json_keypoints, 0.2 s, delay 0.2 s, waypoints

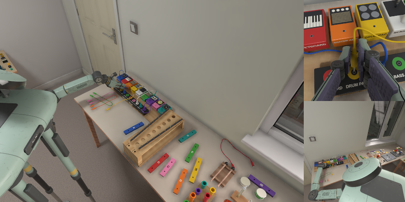R 833 -316 75, 42 -61 -67, -82 -57 0, 11. Base. Camera -392 -653 1108, 71 5 -70, 7 -100 -1
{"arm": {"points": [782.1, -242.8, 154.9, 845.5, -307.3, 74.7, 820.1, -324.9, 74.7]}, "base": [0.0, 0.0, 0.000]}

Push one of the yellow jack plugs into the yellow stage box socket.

{"arm": {"points": [772.9, -230.7, 153.8, 834.7, -296.2, 73.4, 813.1, -311.2, 73.3]}, "base": [0.2, 0.4, 0.000]}
